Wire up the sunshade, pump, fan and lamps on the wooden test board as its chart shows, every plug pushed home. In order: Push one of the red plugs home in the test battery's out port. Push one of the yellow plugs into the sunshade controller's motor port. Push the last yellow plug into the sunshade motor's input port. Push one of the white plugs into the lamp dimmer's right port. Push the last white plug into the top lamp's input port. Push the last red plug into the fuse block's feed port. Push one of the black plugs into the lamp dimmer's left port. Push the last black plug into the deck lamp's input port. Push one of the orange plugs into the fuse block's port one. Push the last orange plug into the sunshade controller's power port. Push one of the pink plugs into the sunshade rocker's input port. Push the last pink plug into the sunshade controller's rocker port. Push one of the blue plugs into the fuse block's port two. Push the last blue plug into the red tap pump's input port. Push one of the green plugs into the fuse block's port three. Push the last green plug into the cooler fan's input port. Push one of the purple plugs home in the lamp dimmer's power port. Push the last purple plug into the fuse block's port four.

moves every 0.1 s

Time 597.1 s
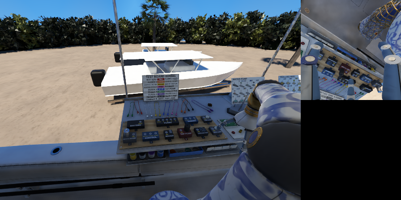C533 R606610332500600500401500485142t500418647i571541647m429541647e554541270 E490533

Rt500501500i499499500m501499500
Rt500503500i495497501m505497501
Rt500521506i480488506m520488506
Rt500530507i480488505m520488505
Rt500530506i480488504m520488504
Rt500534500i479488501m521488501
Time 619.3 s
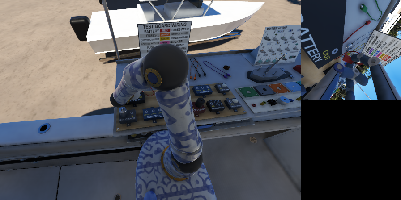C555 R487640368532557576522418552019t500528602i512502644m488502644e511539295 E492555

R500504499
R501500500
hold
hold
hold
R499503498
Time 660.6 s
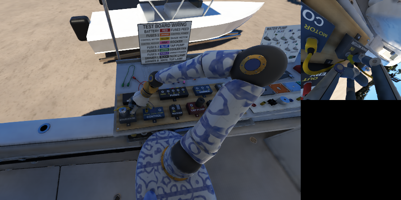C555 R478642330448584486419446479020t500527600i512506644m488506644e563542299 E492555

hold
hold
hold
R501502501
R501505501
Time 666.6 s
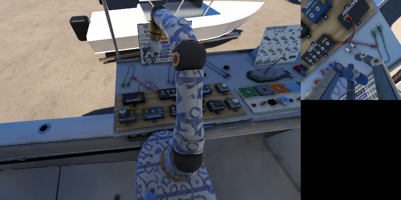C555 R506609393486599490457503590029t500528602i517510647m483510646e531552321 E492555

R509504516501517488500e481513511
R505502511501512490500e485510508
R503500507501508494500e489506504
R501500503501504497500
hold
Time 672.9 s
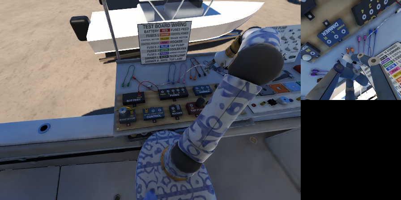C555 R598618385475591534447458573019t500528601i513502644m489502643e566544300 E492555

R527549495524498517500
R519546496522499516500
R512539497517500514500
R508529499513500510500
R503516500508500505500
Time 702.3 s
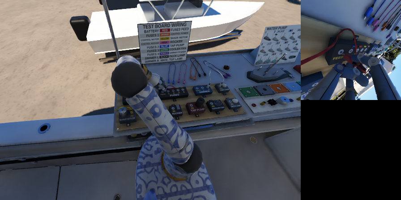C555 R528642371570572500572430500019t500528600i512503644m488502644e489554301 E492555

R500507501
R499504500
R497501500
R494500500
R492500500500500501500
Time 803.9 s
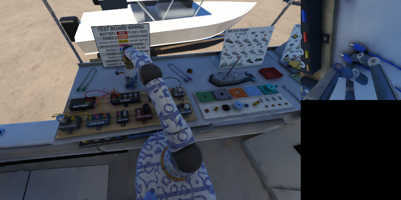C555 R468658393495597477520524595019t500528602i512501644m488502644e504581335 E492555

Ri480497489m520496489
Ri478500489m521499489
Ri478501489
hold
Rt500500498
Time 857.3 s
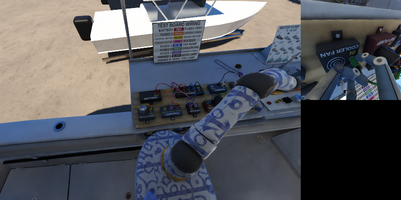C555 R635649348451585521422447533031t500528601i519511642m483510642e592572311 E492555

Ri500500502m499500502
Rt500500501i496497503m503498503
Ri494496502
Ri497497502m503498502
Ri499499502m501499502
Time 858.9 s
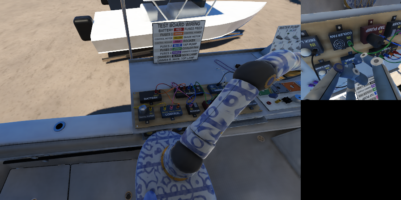C555 R638623350475595516419470550029t500528602i517510647m483510647e579558310 E492555

R453480497495506492500
R445491493
R443497491
R443500491
R444500491e465478470
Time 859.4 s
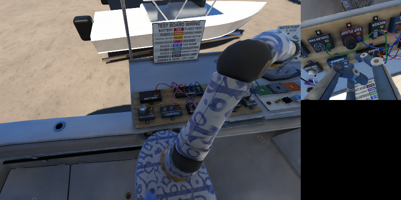C555 R610618347483598514420478556029t500528603i517510647m483510647e553539298 E492555

R450500492
R459500494
R477500496
hold
hold
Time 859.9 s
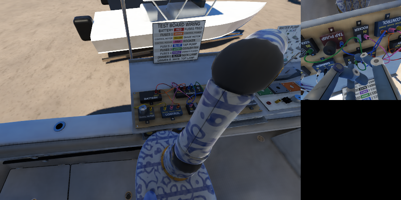C555 R593618345483598513420478556029t500528602i517510647m483510647e544533287 E492555

R500500500
hold
B500498500
B500492500
B500486500
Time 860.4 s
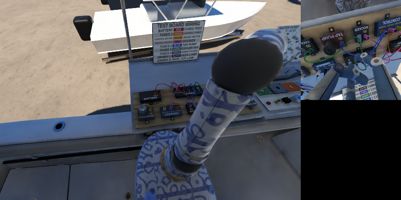C555 R593618345482598513420478556029t500528602i517510647m483510647e545533288 E492555

B500480500
B500474500
B500469500
B500465500
B500460500
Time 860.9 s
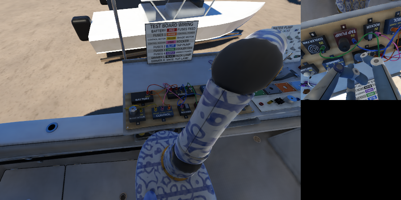C555 R593618345482598513420478556029t500528603i517510647m483510647e544533288 E492555

B500456500
B500452500
B500449500
B500447500
B500445499
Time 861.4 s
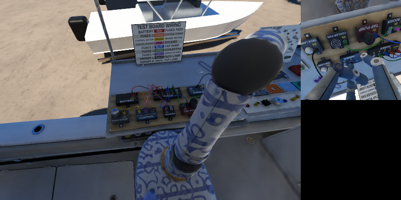C555 R593618345482598513420478556029t500528602i517510647m483510647e544533288 E492555

B500444499
B500444500
B500444500
B500444500
B500446500
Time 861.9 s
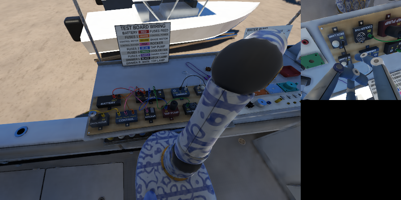C555 R593618345482598513420478556029t500528602i517510647m483510647e547533288 E492555

B500449500
B500452500
B500455500
B500459499
B500463499
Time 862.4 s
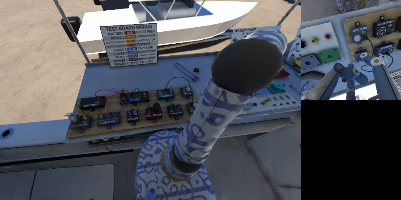C555 R593618345482598513420478556029t500528602i517510647m483510647e544533288 E492555

B500468500
B500474500
B500479500
B500485500
B500491500
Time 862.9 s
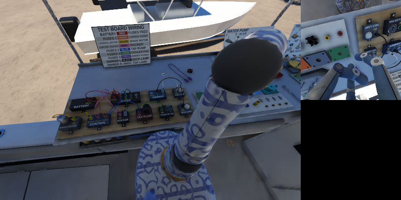C555 R593618345482598513420478556029t500528603i517510647m483510647e544533288 E492555

hold
hold
R499499502
R496498513499502499500
R493497527498504497500
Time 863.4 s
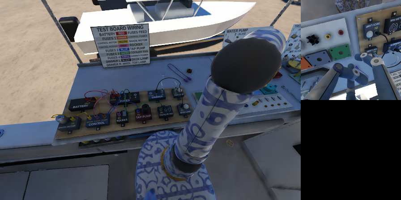C555 R592618347483598512420479557029t500528602i517510647m483510647e544534289 E492555

R488496541497506496500
R486494550496508495500
R484494556496509495500
R483494558496509495500
R483494559496509495500
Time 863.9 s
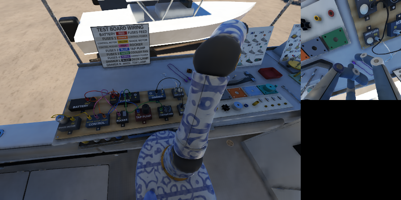C555 R586615371492599507427489568029t500528602i517510647m483510647e541541307 E492555

R483495559496509495500e494534548
R484504558496509495500
R485517555495509495500
R489535543495508495500
R492549531496507496500
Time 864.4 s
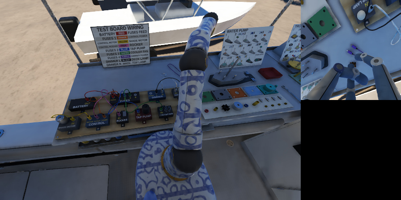C555 R578621403503600495440506580029t500528603i517510647m483510647e541565332 E492555

R495551519497505497500
R497548512497503498500
R499539508498502498500
R500529506499502498500
R499515503
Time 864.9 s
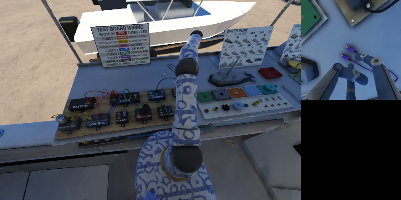C555 R576644410507599489446513583029t500528602i517510647m483510647e542580341 E492555

R500504501
hold
hold
hold
R500515497498500499500
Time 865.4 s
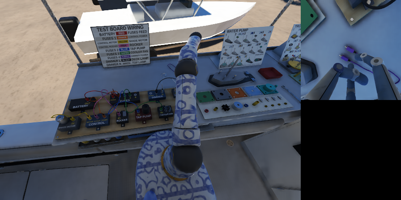C555 R576646410507599489446513583029t500528602i517510647m483510647e542580341 E492555

R501529494496500498500
R501531494496500498500
R501523496498500498500
R501513497
R500504499
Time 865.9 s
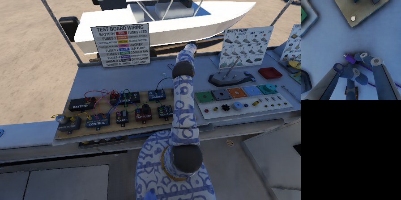C555 R577658407510598484447519583029t500528602i517510647m483510647e540584343 E492555

hold
hold
Ri486492495m514492495
Ri483490490
Ri483490490m517490490
Ri482493489m518493489
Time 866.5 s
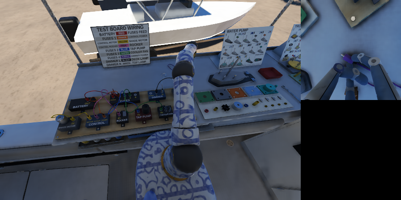C555 R577658407510598484447519583020t500528603i512502644m487503645e540584343 E492555

Ri480497488
Ri479500489
Rt500500499
Rt500500498m519498491
hold
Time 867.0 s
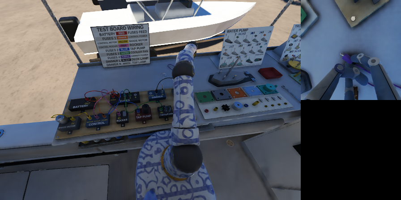C555 R577658407510598484447518583019t500528602i511502643m487500644e540584343 E492555

hold
R498487500501504501500e498497499
R496472501503508502500
R494459501505511503500
R493450502506513504500
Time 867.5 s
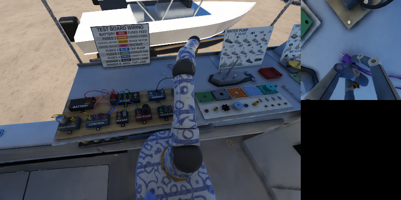C555 R575647408506599488455513588019t500528601i510503643m486500645e539579341 E492555

R488445502507516504500
R483445501509519503500
R473449499511522503500
R463455497512526503500
R454464496513528501500e459462466
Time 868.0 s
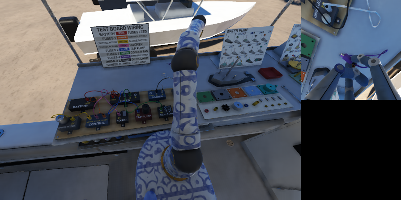C555 R563620409500600507492493599019t500528601i510503643m486500645e532561330 E492555

R448471496514529500500e453467462
R445476494514529498500e453473460
R446480492514530496500e454481459
R448487488513530495500e453489460
R450494484512530493500
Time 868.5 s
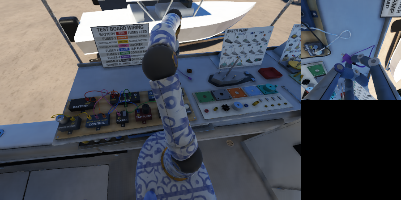C555 R535608406515594530543467584019t500528600i510503643m486500645e507548308 E492555

R453502479512530491500
R455509474511529490500
R458515470510529488500
R460519467509530486500e439545477
R464523466507530485500e445554484
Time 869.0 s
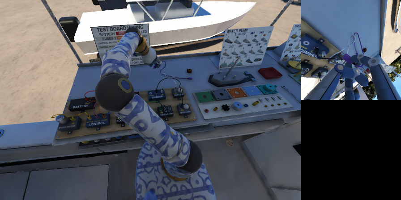C555 R512613392549581531570442541019t500528601i510503643m486500645e477560291 E492555

R469527466505530485500e455558493
R480535466503530485500
R491542466502529485500
R503543471500524487500
R511540477499519490500
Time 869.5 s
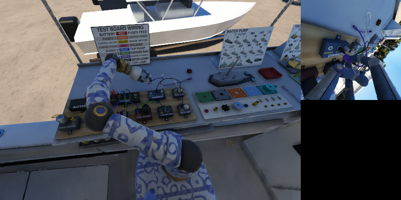C555 R504630374578563503563422501019t500528600i510503643m486500645e460588290 E492555

R513534482499514493500
R511525487499510495500
R507513493
R503505498499502499500
R501501499499501500500
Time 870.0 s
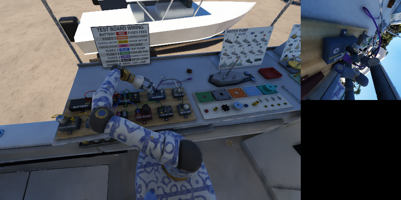C555 R508641367582556490556417492019t500528601i510503643m486500645e458597292 E492555

hold
R500499500
hold
hold
hold
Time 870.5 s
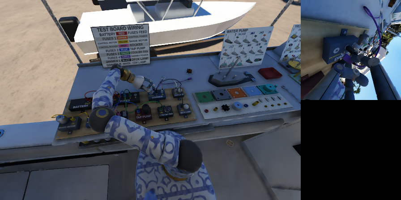C555 R508641367582556489556417493019t500528601i510503643m486500645e458596293 E492555

R498504500
R495509501
R496510501
R499507501
R499504500
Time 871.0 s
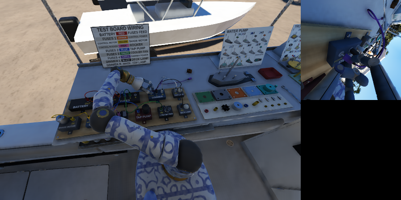C555 R507644368582556489556417493019t500528601i510503643m486500645e458599293 E492555

R497501500
R495500501
R494500502500500501500
R494500503501500505500
R494500503501500510500
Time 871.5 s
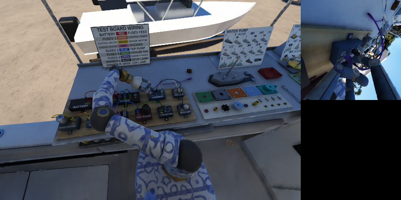C555 R504644369579560490560420492020t500528601i509506643m485503646e458598294 E492555

R496500501502500515500
R500499501502500520500
R501498500503500522500e510467496
R501498500503500521500
R500499500502500513500
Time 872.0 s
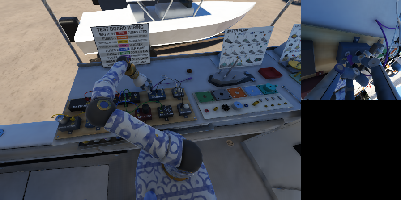C555 R503644369554584493583445489020t500528601i509507643m485503646e462582292 E492555

hold
R499500501500500501500
hold
hold
hold
hold
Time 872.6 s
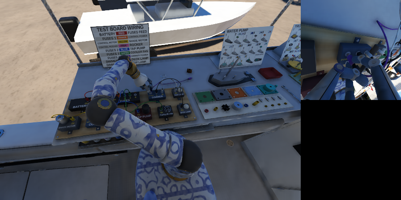C555 R503644369553585493584447489020t500528601i509507643m485503646e463580292 E492555

R500494500
R500489500
R501491500
hold
hold
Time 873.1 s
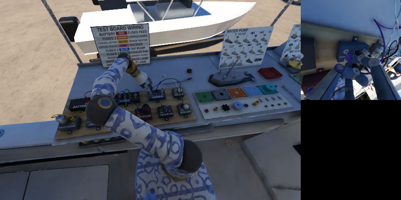C555 R504641369552585493584447489019t500528601i509506643m485500645e464578292 E492555

hold
hold
R499500500496500495500
R499501501492500491500
R499503503491500490500
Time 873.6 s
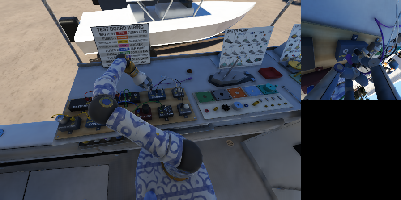C555 R503641369559579487579440493019t500528601i509506643m485500645e464581295 E492555

R499503502491500490500
R499503501491500489500
R500503502492500489500
R500503502492500490500
R500503501492501491500
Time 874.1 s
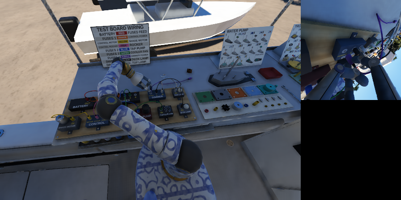C555 R503642369572565477567426503019t500528601i509506643m485500645e464592303 E492555

R500502501495501494500
R500501501498500498500
hold
hold
hold
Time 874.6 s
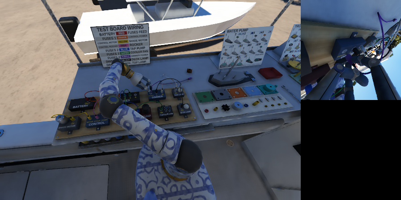C555 R503643370575560473564423506019t500528601i509506643m485500645e464595306 E492555

R500500500
R500502500
R500503500
R500504500
R500504500
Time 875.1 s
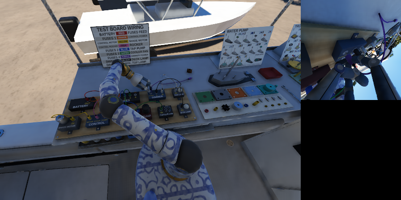C555 R503644370575560473564423506019t500528601i509506643m485500645e464596306 E492555

R500504500
hold
hold
hold
hold
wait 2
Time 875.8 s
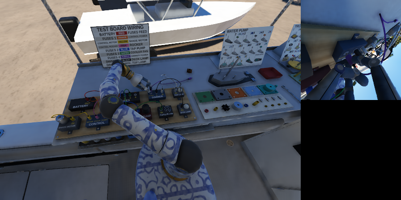C555 R503644370575560473563423506019t500528601i508506643m485500645e464596306 E492555

hold
R501503500
R502505500
R501506500
R501507500
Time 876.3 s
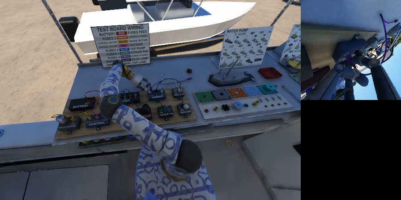C555 R503645370575560473563423506020t500528600i507508642m484501646e464597306 E492555

R501507500
R501508500
R501509500
R501509500
R501509500
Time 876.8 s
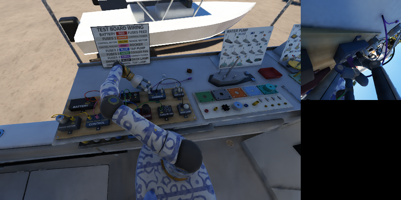C555 R503647370576560473563423506023t500528601i504513641m483502646e464598306 E492555

R502509500
R502508500
hold
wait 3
R501506501
R502506502
